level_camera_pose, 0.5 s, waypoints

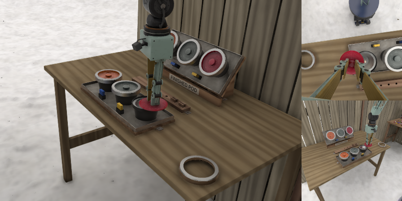R 36 545 1077, 1 100 -1, -35 1 94, 27. Base. Camera 679, 2 46 89, 100 -5 0
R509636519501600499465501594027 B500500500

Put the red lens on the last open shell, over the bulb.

R503639536500600500465500594000
